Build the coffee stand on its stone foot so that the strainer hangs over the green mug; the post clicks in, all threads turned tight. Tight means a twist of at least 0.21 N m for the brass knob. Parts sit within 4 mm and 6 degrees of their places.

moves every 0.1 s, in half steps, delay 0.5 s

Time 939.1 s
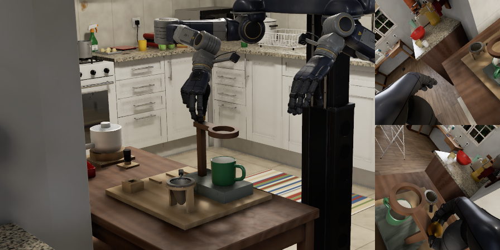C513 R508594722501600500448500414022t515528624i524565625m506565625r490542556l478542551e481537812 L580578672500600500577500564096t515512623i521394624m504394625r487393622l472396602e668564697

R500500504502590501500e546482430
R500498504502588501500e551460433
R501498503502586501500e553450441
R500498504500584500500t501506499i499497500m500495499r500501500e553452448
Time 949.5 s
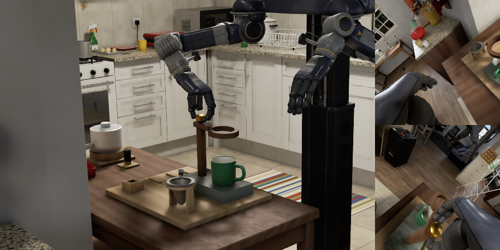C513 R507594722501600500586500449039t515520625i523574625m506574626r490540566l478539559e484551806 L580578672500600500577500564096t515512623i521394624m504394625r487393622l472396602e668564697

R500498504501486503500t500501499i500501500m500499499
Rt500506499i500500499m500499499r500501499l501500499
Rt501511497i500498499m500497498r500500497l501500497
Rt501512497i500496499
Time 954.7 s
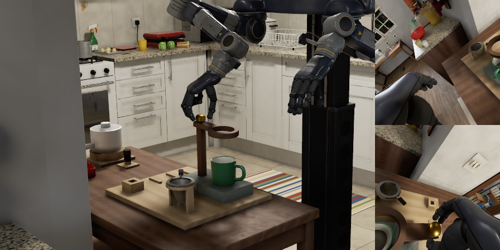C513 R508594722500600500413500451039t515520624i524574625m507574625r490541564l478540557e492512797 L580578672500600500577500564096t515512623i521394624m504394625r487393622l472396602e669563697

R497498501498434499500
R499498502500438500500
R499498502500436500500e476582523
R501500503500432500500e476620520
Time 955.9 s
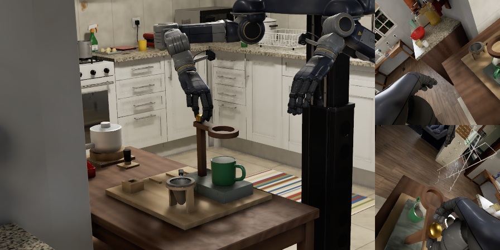C513 R508594722500600500559500419039t515520624i524574625m507574625r490540566l479539560e481549816 L579578672500600500577500564096t515512623i521394624m504394625r487393622l472396602e669563697

R502498504499438502500t499504500i500495500m500496500
R500498504501464503500t500499500m500496500
R500498504501484503500t500502500i499500500m499500500
Rt500506499i499499500m500500499r500501498l500500498
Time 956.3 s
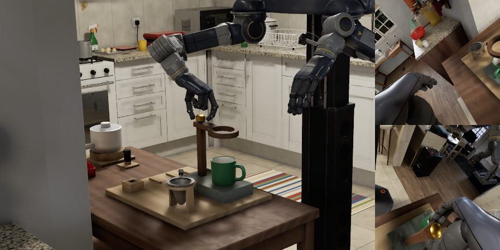C513 R508594722501600500599499483035t516522624i524571625m507572625r490540566l479539560e488549796 L580578672500600500577500564096t515512623i521394624m504394625r487393622l472396602e669564697

Rt500511498i499497499m500498499r500500497l500500497
Rt500511498m500497499r500500497l501500497
Rt501512497i500495498m500496499r500500497l501501497
R502498504500506500500i500495499m500496500r500500497
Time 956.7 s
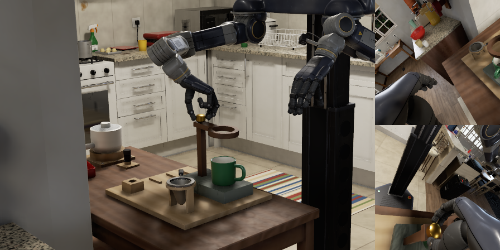C513 R508594722501600500597499524029t515523624i524566625m506567625r490540566l479539560e493546787 L580578672500600500577500564096t515512623i521394624m504394625r487393622l472396602e669563697

R502498504500518500500r500500497l500500498e489496517
R502498504500536500500r500500497l500500498
R501498506500560500500l500500498
R501498506498578499500r500501497l500501498
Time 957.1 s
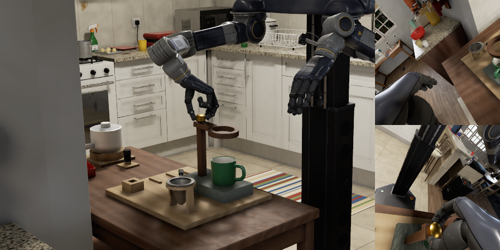C513 R508594722500600500597500524025t515526624i523565625m506566624r490540563l479539556e493546787 L579578672500600500577500564096t515512623i521394624m504394625r487393622l472396602e669563697

R501498506497584501500e463518586
R502498504500586500500
R502498504500588500500t504510498m500497498r499501499l500501499e477504575
R502498504500588500500
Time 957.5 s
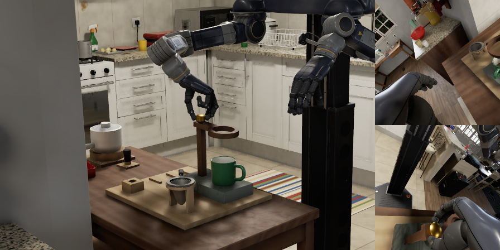C513 R508594722500600501600500504024t514526624i524565625m507565625r491540560l479540554e489548794 L580578672500600500577500564096t515512623i521394624m504394625r487393622l472396602e669563697

R502498504499588502500e484476563
R502498504497586501500i499495499r500501499l500501499
R502498504497580501500e492452528
R502498504500576500500e495458511
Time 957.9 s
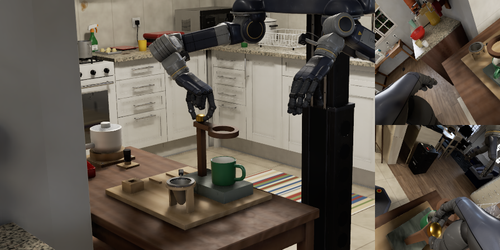C513 R508594722500600500578500437023t513527624i524565625m507565625r490541557l479541552e482551812 L580578672500600500577500564096t515512623i521394624m504394625r487393622l472396602e669564697

R501498503500576500500
R501498503499578502500
R501498503499580502500t505509498m499495498r500501500
R501498503502584501500
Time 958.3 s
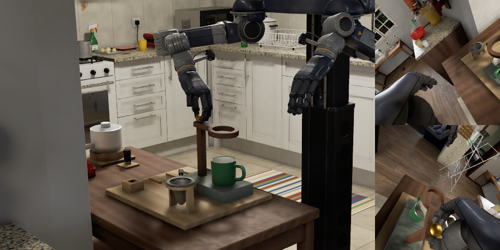C513 R508594722500600500526500403023t514527624i524565625m507566624r490542556l478542551e479543822 L580578672500600500577500564096t515512623i521394624m504394625r487393622l472396602e669564697

R501498503502586501500
R501498503501588503500
R501498503501588503500e529498415
R501498503501588503500
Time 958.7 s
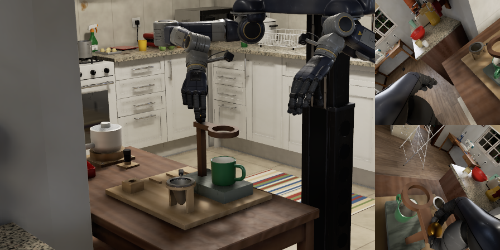C513 R508594722500600500476500403023t514528624i524565625m507567625r490542556l478542551e480538818 L580578672500600500577500564096t515512623i521394624m504394625r487393622l472396602e669564697

R500498504501588503500e540508417
R501498506502588501500e546492422
R501498506502588501500e550460427
R501498506502588501500t501508498i499493498e553446434
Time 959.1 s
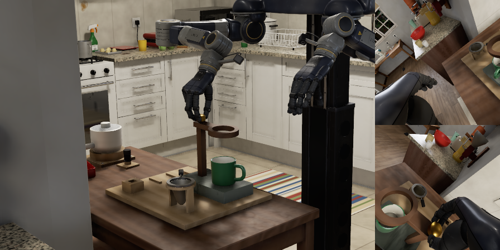C513 R508594722501600500418501443023t516528624i524566626m506566624r490543556l478542551e484538802 L580578672500600500577500564096t515512623i521394624m504394625r487393622l472396602e669563697

R501496503502586501500t500507498e555448442
R501496503502582501500t499505499i499494498m500497499e555456449
R502496504500568500500t500505499e545470462
R501496506500546500500t500505499i499496499e531480477
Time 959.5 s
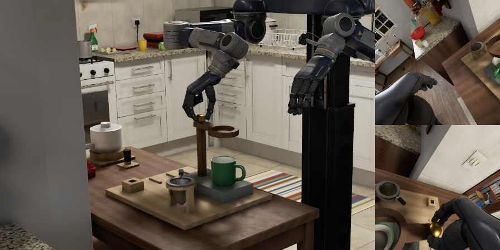C513 R508594722500600500400500506023t517528624i524566626m506566624r490543556l478542551e493535786 L580578672500600500577500564096t515512623i521394624m504394625r487393622l472396602e669564697

R501496506500524500500t500502500i499498500m500499500
Rt501500500i500501500m500501500e510490495
Rt500499500i500502500m500502500
R498498503t500498500i500503500m500503500e507490497
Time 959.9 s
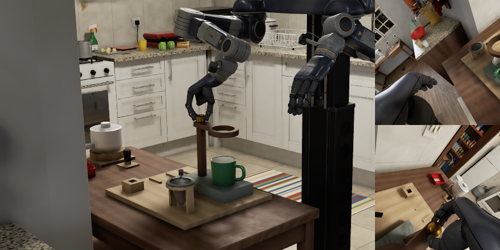C513 R508594722500600501418499557023t516527624i524566625m506566624r490543556l478542551e504525776 L580578672500600500577500564096t515512623i521394624m504394625r487393622l472396602e669563697

R498498503500490500500t500496500i500503500m500504500e504486500
R499498502500474500500t499494500i500506500m500504500r500499502l500499501e497484508
R498500503500448500500m500504501r500499504l501498505
R498500503500422500500l500498503
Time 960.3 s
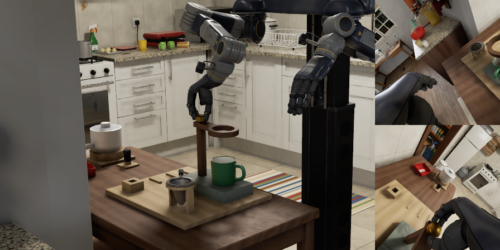C513 R508594722500600501428500569026t516526624i524567626m506567624r490543556l478542551e506523774 L580578672500600500577500564096t515512623i521394624m504394625r487393622l472396602e669564697

R500498504498406499500t499499500r500498506l501498505
R501498506498400499500m500501500r500499505l500499504
R501498503500398500500r500499505e458470568
R501500503500396500500r500500502l500500502
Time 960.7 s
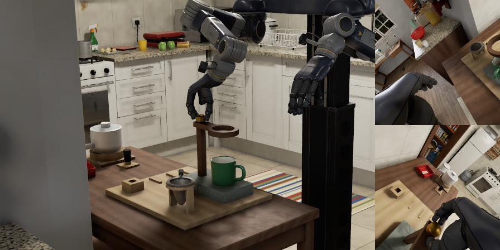C513 R507594722500600501415499552037t516521624i524573626m506572625r490542558l478541552e505519777 L580578672500600500577500564096t515512623i521394624m504394625r487393622l472396602e669563697

R501500503500396500500r500500502
R501500503498396499500l501500501
R501498503498404499500e463506586
R500498504498416499500e476504570
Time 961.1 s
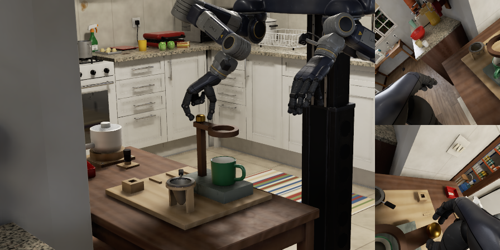C513 R507594722500600500402500481039t515519624i524574626m506573625r490541564l478539558e497513789 L580578672500600500577500564096t515512623i521394624m504394625r487393622l472396602e669563697

R501498503500422500500e486498553
R501500503501430498500
R500498500498436499500
R498498499498438499500
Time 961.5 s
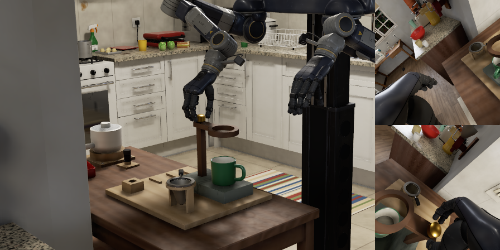C513 R508594722500600501436500423040t515519624i524574626m506574625r490540566l479539559e487512808 L580578672500600500577500564096t515512623i521394624m504394625r487393622l472396602e669564697

R499500502498436499500e471600527
R501500503498432499500e476634516
R500498504500430500500e492636495
R500500504501420503500e507618469
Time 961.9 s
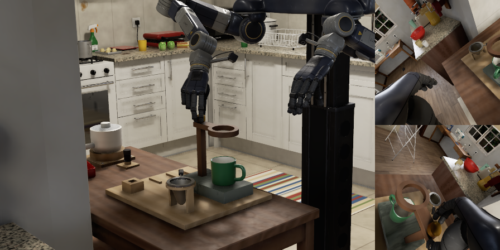C513 R508594722500600501488501401040t515519624i524574626m506574625r490541566l479539559e484515818 L580578672500600500577500564096t515512623i521394624m504394625r487393622l472396602e669564697

R501502503499406502500
R502500501500396500500
R502498501500394500500t500501500i500499500m500499500
R502498504499396502500t500505500i500495500m500495500
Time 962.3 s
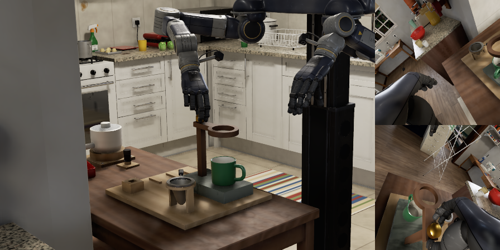C513 R508594722501600500536499407040t515519624i524574626m506574625r490541566l479539559e479540821 L580578672500600500577500564096t515512623i521394624m504394625r487393622l472396602e669563697

R502498504499402502500e543472400
R501498503501420503500t500505500i500494500m500495500
R500496504501446503500t500504500i500495500m500496500
R500498504499470502500t500504500
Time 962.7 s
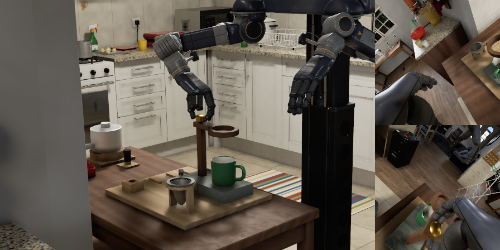C513 R507594722501600500588499453039t515519624i524574626m506574625r490541566l479539559e484550805 L580578672500600500577500564096t515512623i521394624m504394625r487393622l472396602e669563697

Rt500503499i500499499m500499499r500500499
R500498504t500507498i499498499m500498499r500500497l500500498
Rt500510497i499496498m500497498
Rm500496499r500500497l501500497
